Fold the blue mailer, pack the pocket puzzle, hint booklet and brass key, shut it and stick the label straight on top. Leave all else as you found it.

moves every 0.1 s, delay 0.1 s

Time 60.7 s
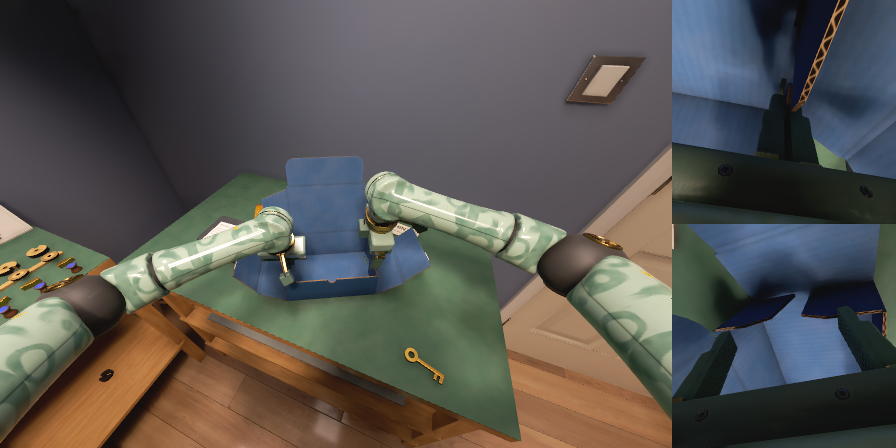C542 R521614345499598522505522403092e583564296 L462629347497593537400499494002e406576286

R501513500486496499500
R502512499487496499500 L502510501
R503512497490497499500 L502505501
R503511496493499499493 L502501501497502499518
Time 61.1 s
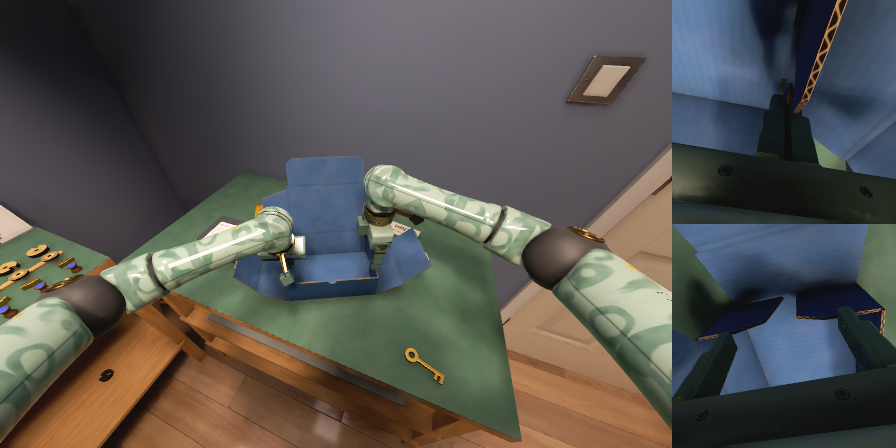C542 R521616344499600504510504401093e579563297 L463629347497593536400499494002e406576285

R502512494493500499500 L503500501
R502513493492500499500 L502496500497501499500
R502513495 L499481494495499497500
R501513497496500499493 L496465488492497494500
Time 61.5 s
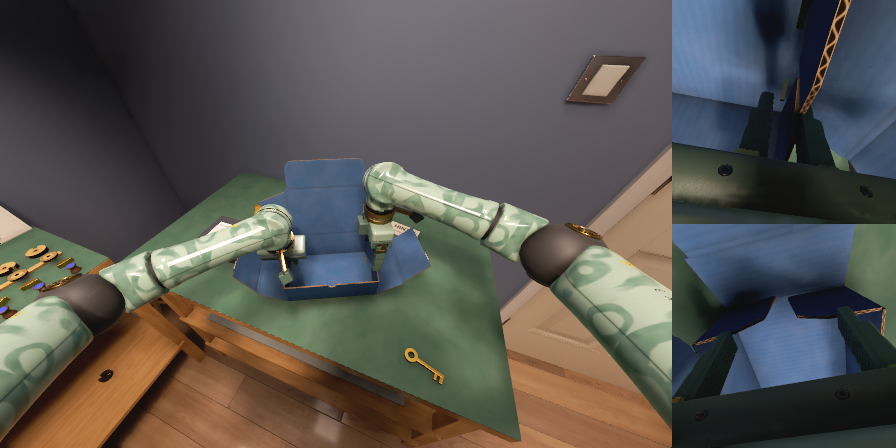C542 R521616342500600499510499401084e578562298 L463626345500594533400502495020e405575286

R501511498497500499493 L494457484490496493500
L492456483490497493504
R501510499498500500494 L480458486493499494500
L467463488496500495500
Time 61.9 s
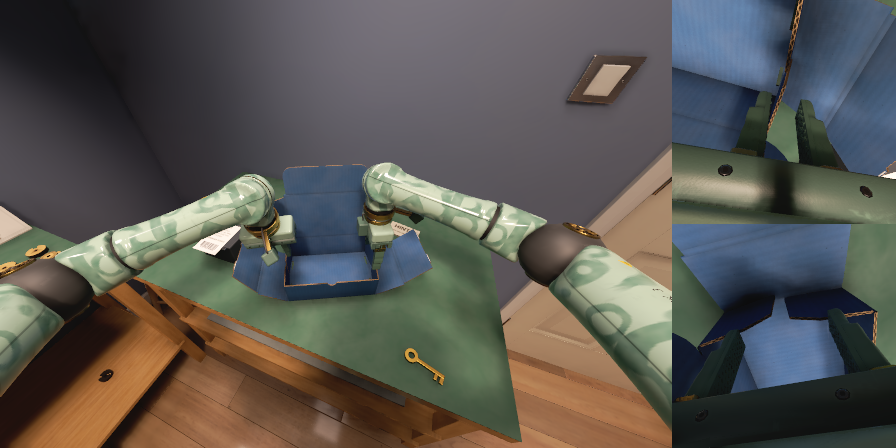C542 R521617342500600498510498401070e577562298 L458608338508597522401511490024e396565285

L456472489498500495500
L451480490498500495500
L447489491498500495500
L446497491498500495500
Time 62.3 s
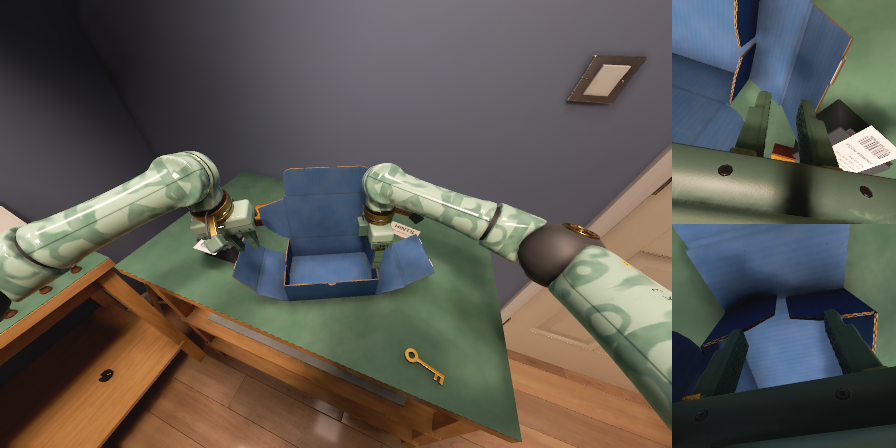C542 R521617342501600498510498401070e577562298 L439599334515597520402518490024e381559274

L447509491498500496500
L452520493498500496500
L465535496499500496500
L479547499499500495500
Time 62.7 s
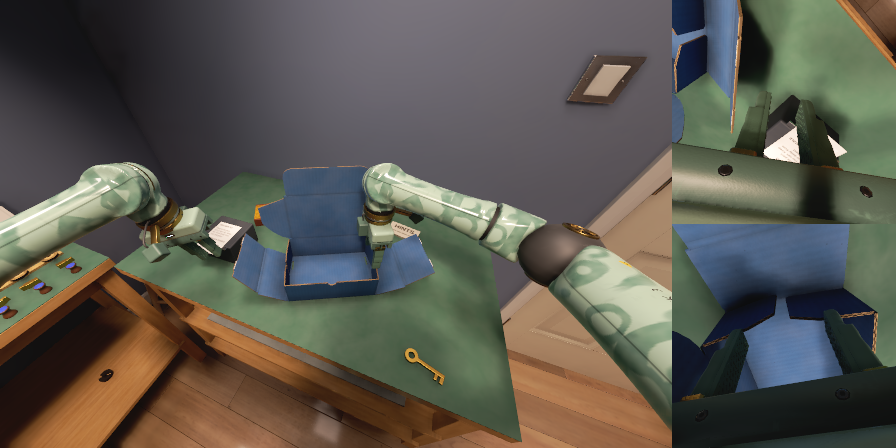C542 R521617342501600498510498401070e577562298 L420606330522596518403524490024e371560260

L491554500499500495500
L497552501499500496500
L500534501
L501513501
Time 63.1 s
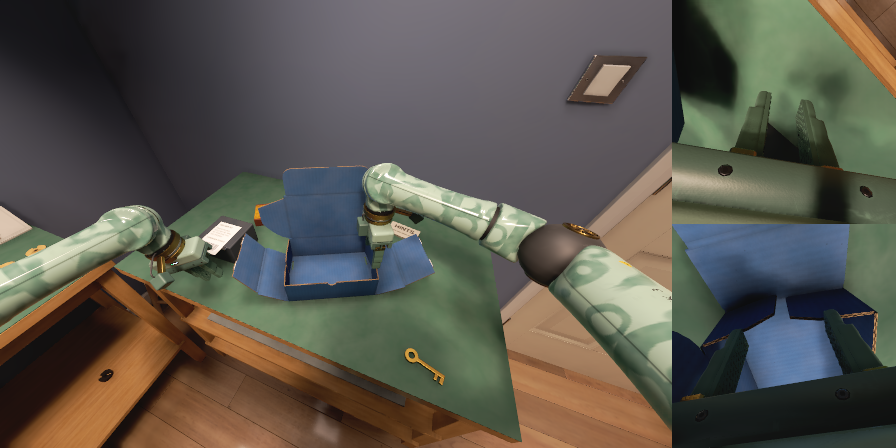C542 R521617342501600498510498401070e577562298 L417626330527595517405529490024e372568256

hold
hold
hold
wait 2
L501500502
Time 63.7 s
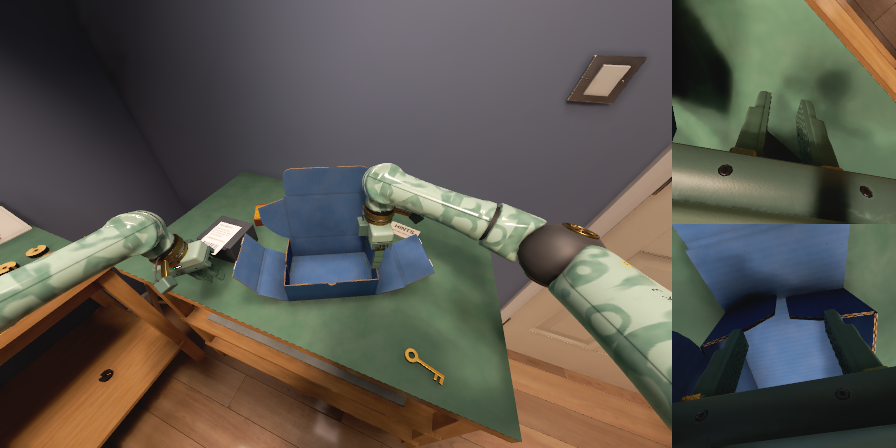C542 R521617342501600498510498401070e577562298 L417626330527595517405529490024e372568257

hold
hold
hold
L512488505500501500516
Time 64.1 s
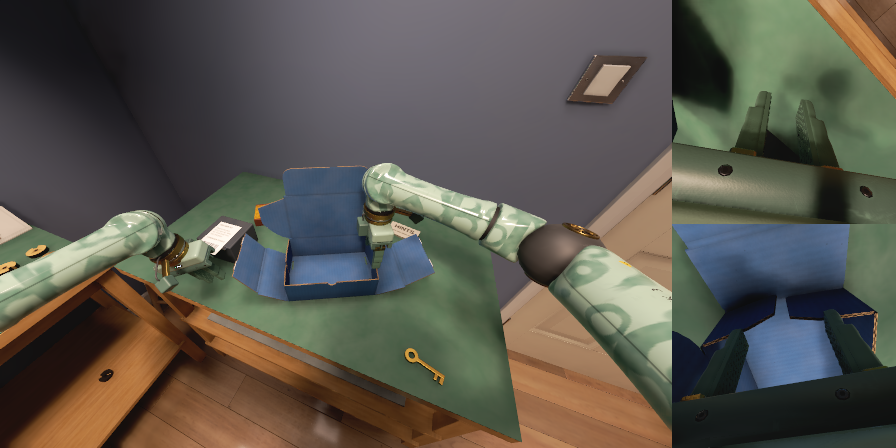C542 R521617342501600498510498401070e577562298 L417626330527595517405529490024e372568257

L523475510
L530469513500501501500
L530471512499501501500
L533476509
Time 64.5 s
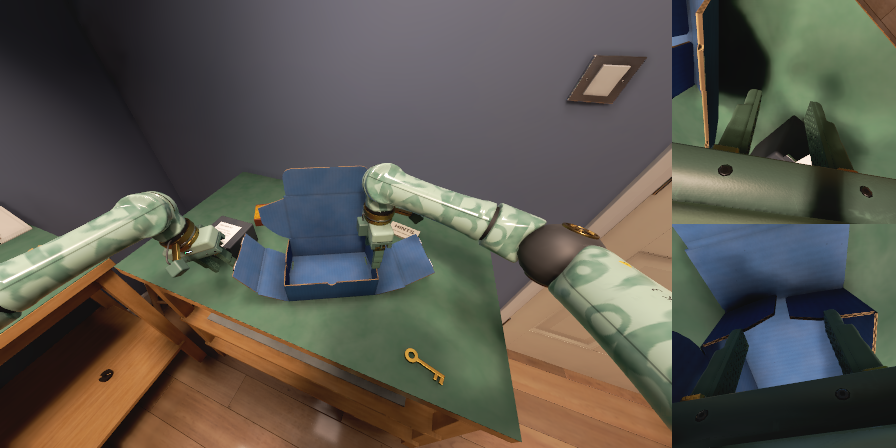C542 R521617342501600498510498401070e577562298 L428615335526595516404528491040e376566265

L536482506500501500512
L537486503
L536487503500500500512
L538493503
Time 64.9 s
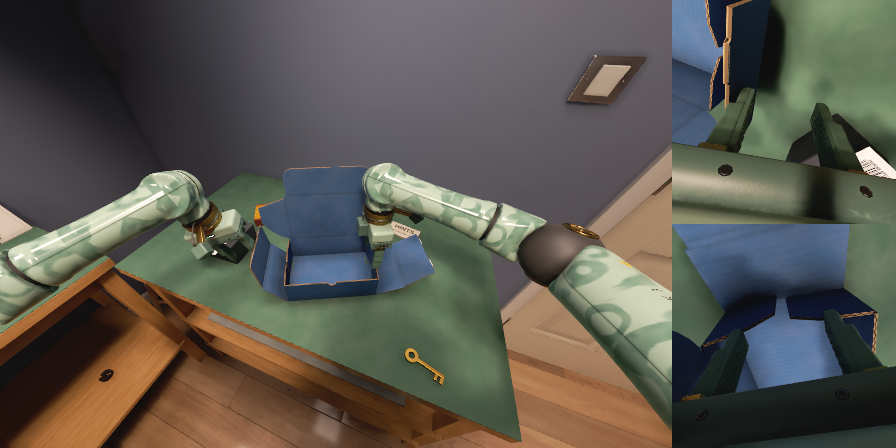C542 R521617342501600498510498401070e577562298 L443608337526595516404528491064e383565274

L537498504
L533504504
L528508503
L522511502
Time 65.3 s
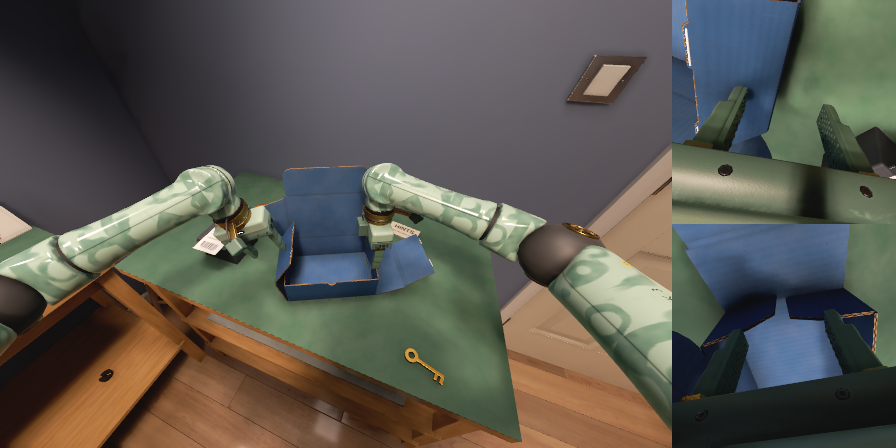C542 R521617342501600498510498401070e577562298 L457608338526595517404528491064e391566281

L517514502
L514517502
L513520503500500501492
L510522507504499507500e516512505
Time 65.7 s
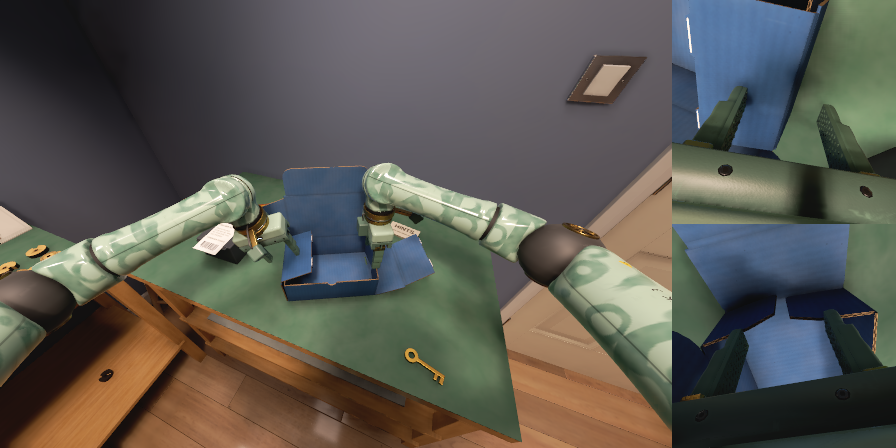C542 R521617342501600498510498401070e577562298 L464614339526595517404528491056e396570283

L505522512508498512488e519510507
L501517512509498514500e516506506
L498513509508499514500
L495513507508499514500
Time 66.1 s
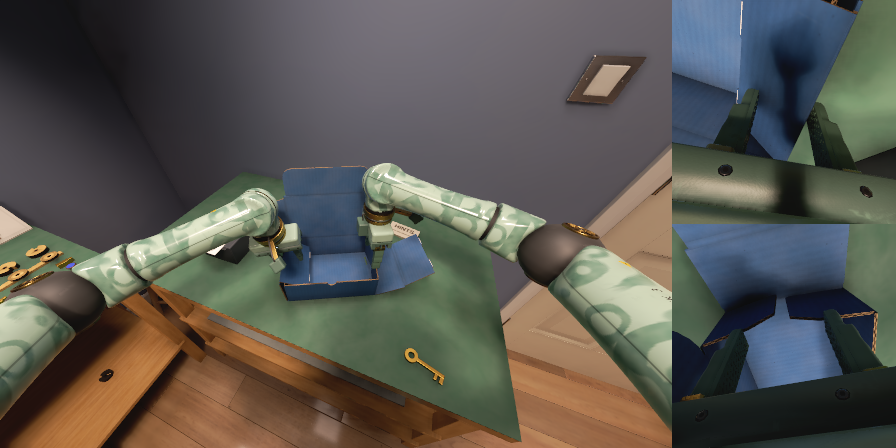C542 R521617342500600498510498401070e577563298 L465621343509596528401512492045e403573285

L494515508508499513487
L495518509510499509500
L496519508512499504500
L496515505508500502500
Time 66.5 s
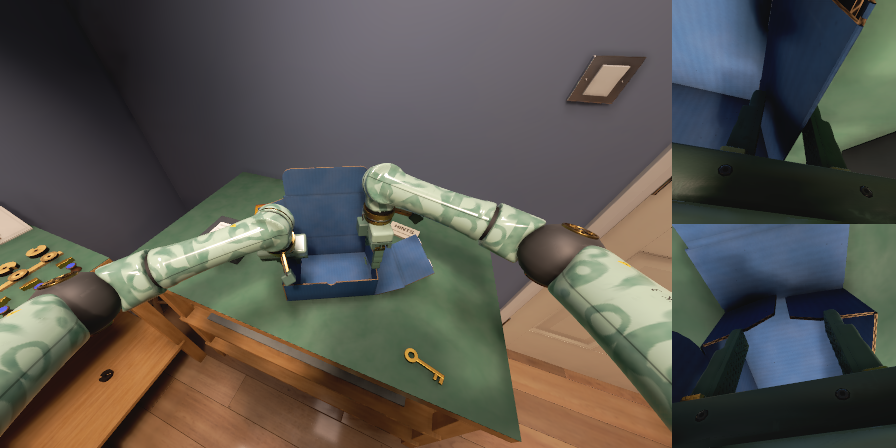C542 R521617342500600498510498401070e577562298 L464627345497591541400501491033e405576285

L496507503503500501467
L497501502
L500498501
L502496501
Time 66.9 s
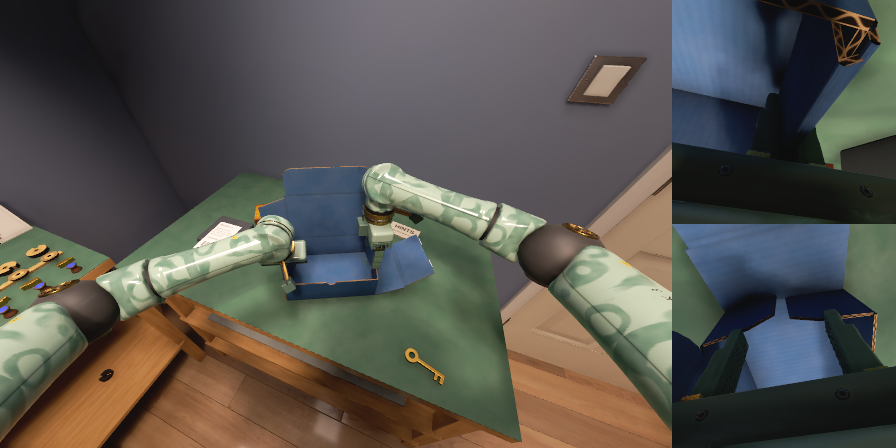C542 R521617342501600498510498401070e577562298 L463629346496590543400500491009e405577284

L502495501
hold
L502497501
hold
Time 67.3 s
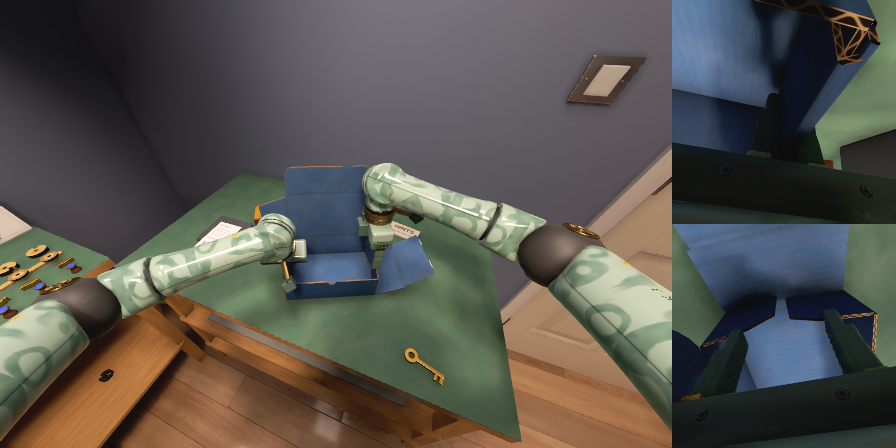C542 R521617342501600498510497401070e577562298 L463628346494590543400498491009e405577284

hold
L502504501500500497507
R500506498 L502509501
R503493496 L502513501500500498507
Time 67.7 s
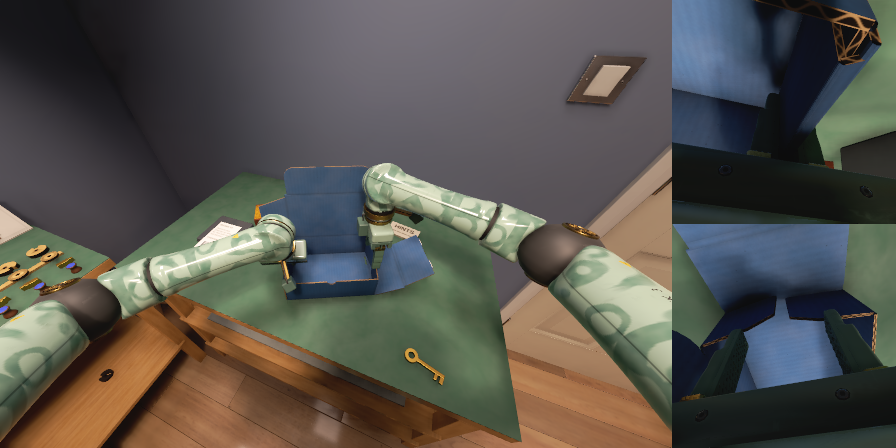C542 R521617342501600498510498401070e577562298 L463629346496590544400500491009e405577284

R507477495498501501497 L502515500500499499510
R517465503498512503500 L501515500500499499506
R527463510497524505497 L499512499
R537471513497530506500 L499513500
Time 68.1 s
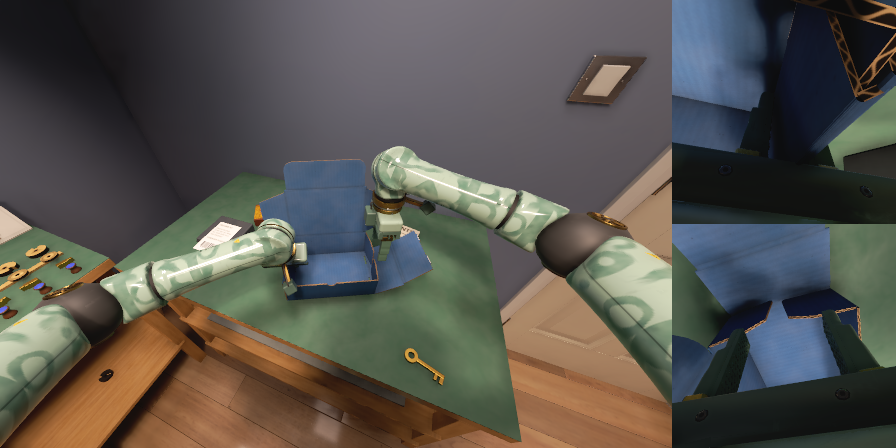C542 R528605342496600495493495400064e584555298 L463631346497590544400501491017e406579283

R544479512497531507497 L499514500500500500500
R549489508497532506500 L499514500
R552495505497532506497
R552502503497531506500
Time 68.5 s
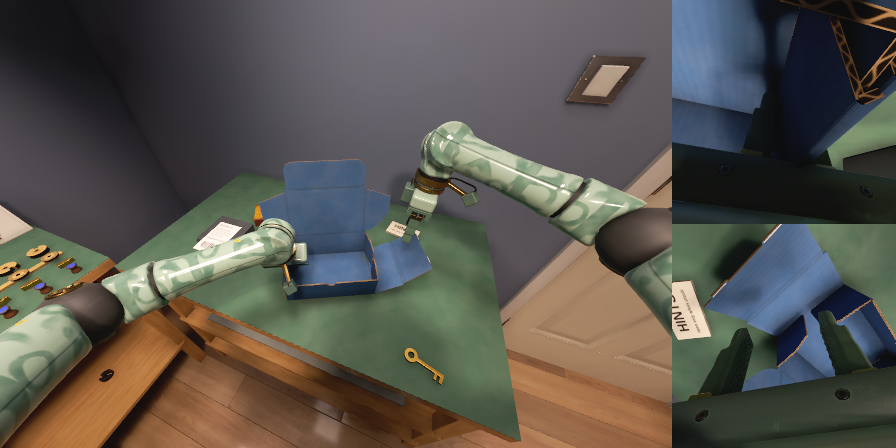C542 R548599346485599496450489414058e599551291 L463632346496591542400500491016e406579284

R550508502497531506497
R544519503497531506500
R536529504497531506497
R523538504497531506500
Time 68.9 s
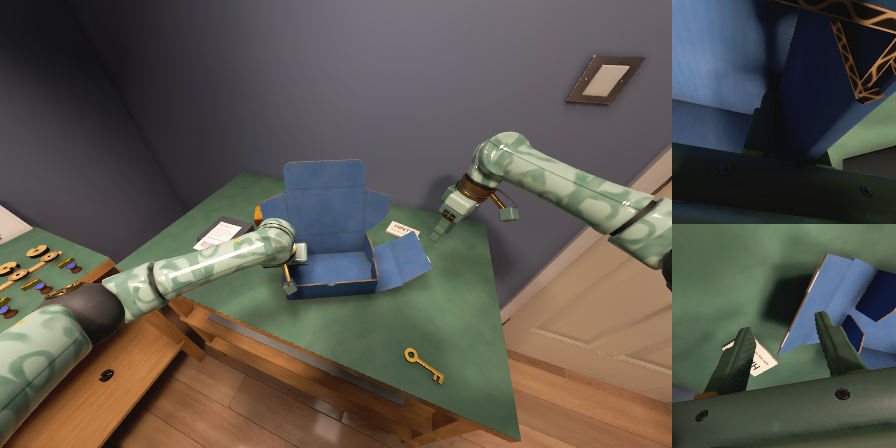C542 R566606346476597501419480445052e611554281 L463632346496591542400500491016e406579284

R512544504498530506497
R505547504498530505500
R502544504498529505497
R500528502499519504500
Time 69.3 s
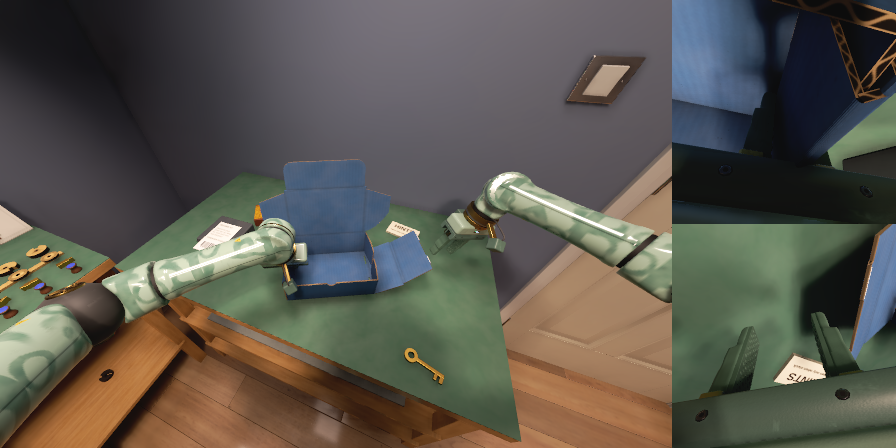C542 R570624347470595510405472485046e613562276 L463632346496591542400500491016e406579284

hold
R499501501
hold
hold
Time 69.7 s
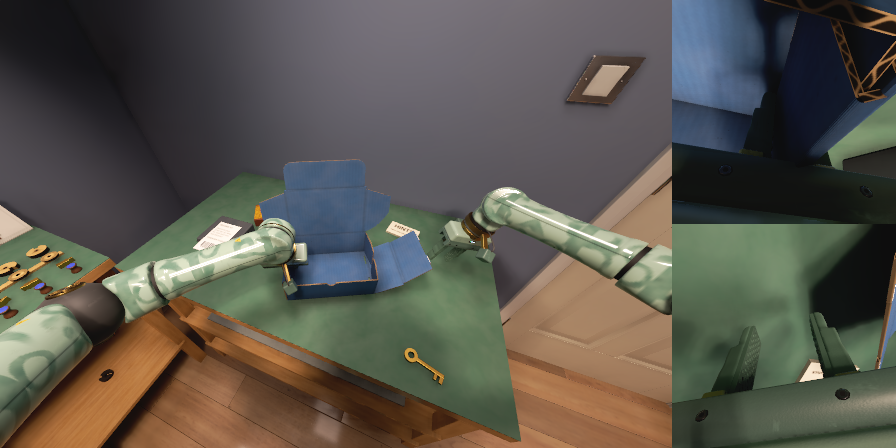C542 R570627347469594512405470491046e613563275 L463632346496591542400500491016e406579284

hold
R499501502
hold
R499501502
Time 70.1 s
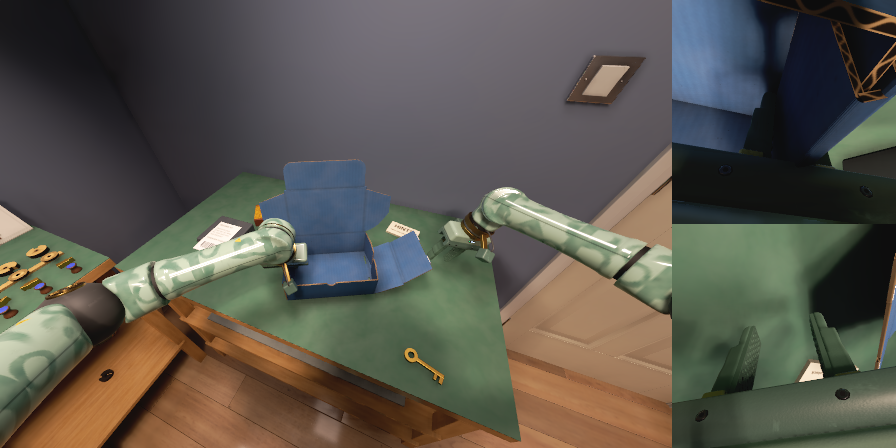C542 R570627348469594512405470491046e613563275 L463632346496591542400500491016e406579284

hold
hold
hold
R488495500499500499486 L499513501
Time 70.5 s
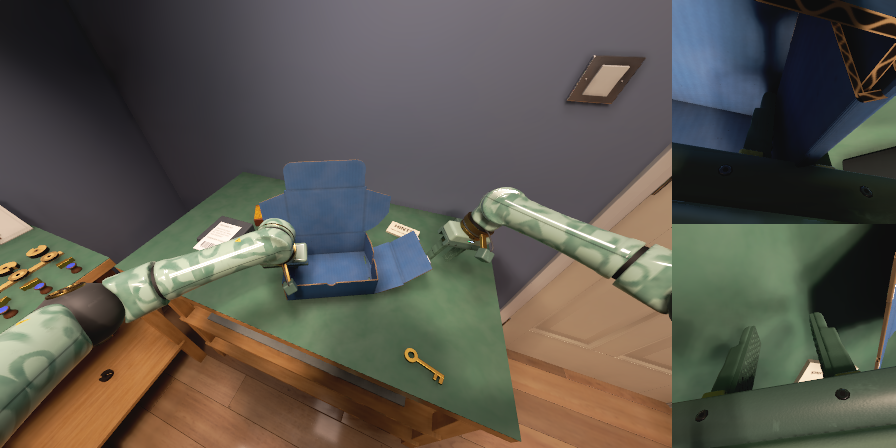C542 R570627348469594512405470491046e613563276 L463632346496591542400500491016e406579284

R477489499
R471486499500500498500
R472485499500500498508
R476478499
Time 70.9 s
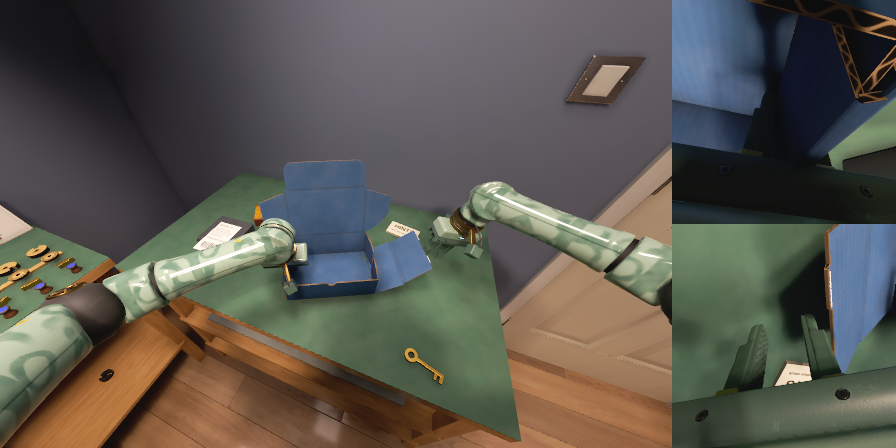C542 R559621347472595512404473491036e611561279 L463632346496591542400500491016e406579284

R479472499
R473475499 L499510501
R466482499499500500512 L499508501
R463486498
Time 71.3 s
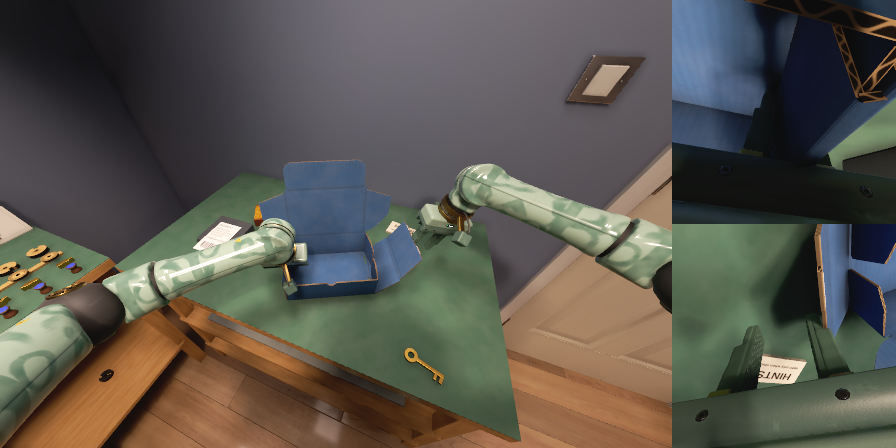C542 R548611346472595511404473491052e608557283 L463632346496591542400500491016e406579284

R464488498500500500513
R461495497
R462500498
R466504498 L499508501
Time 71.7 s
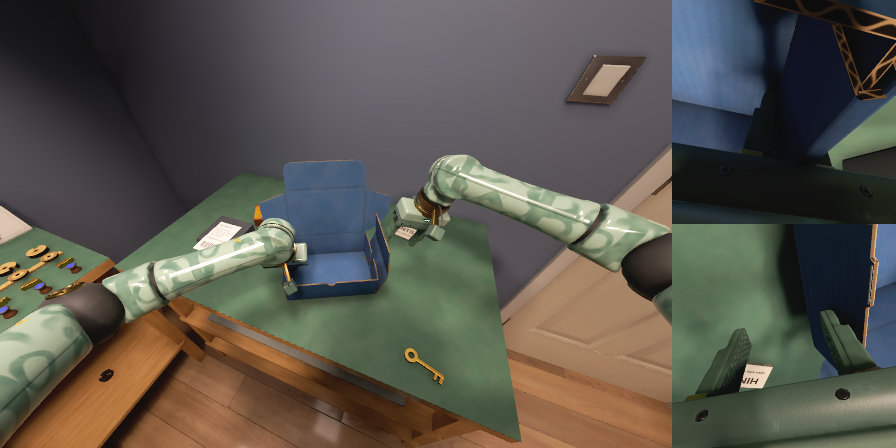C542 R533608344472595511404473491064e601556288 L463632346496591542400500491016e406579283

R472508498
R479512499
R483514499
R485517499
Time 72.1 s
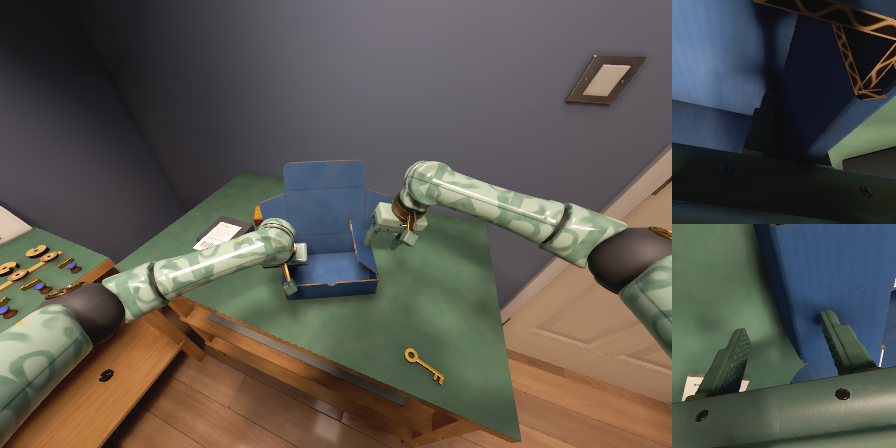C542 R523611344472595511404473491064e595559292 L463632346496591542400500491016e406579283

R486520500500500499492
R488522505505501495500
R492521511510502490484
R497518512511502488500
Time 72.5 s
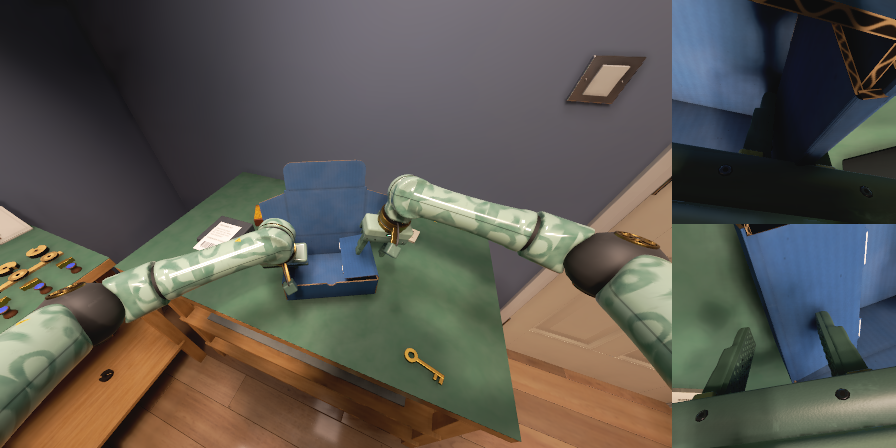C542 R518619345478596518403479491044e589562293 L463632346496591542400500491016e406579284

R502515511510501487500
R504513509510501488500
R504513508510501489488
R504517509512501493500
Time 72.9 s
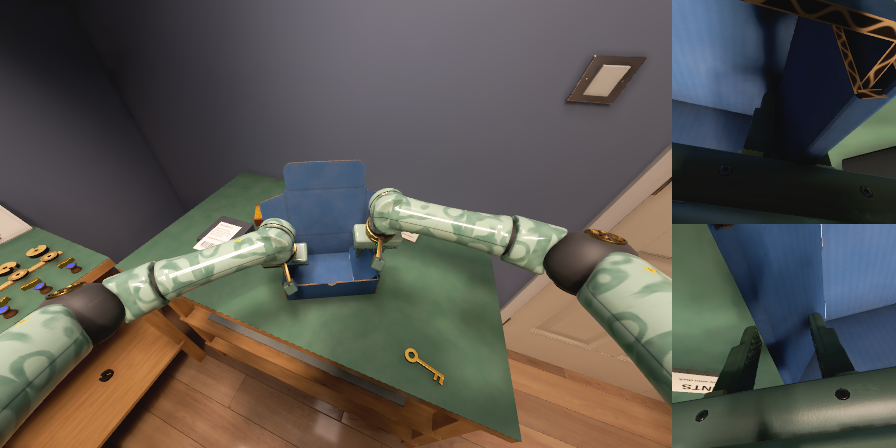C542 R519624348494595532400497491033e584563295 L463632346496591542400500490016e406579284

R503519509513501497500
R503515506509500500500
R502506503503500500467
R502500501
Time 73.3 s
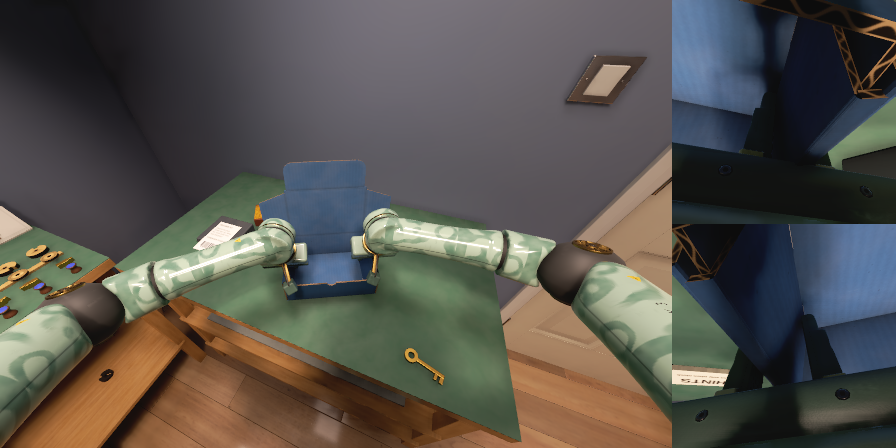C542 R519629350496590543400500491014e585567293 L463632346496591542400500491016e406579284

R501498501
R499497501
R499495501
hold
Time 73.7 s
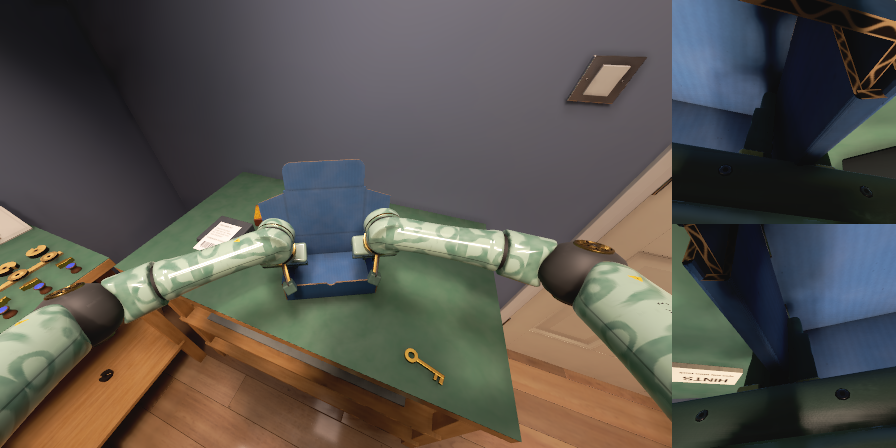C542 R520629350497590543400501491009e585567294 L463632346497591542400501491016e406579283

hold
hold
R500505500500500502507
R500510500
R499514500
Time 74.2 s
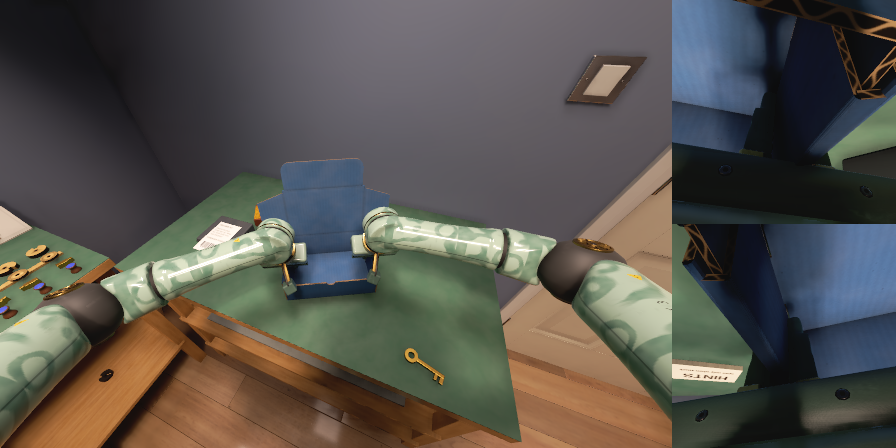C542 R520629351496590543400500491009e585568293 L463632346497591542400501491017e406579283

R499516500500500499510
R499517500499500500507
R502511502
R502512502
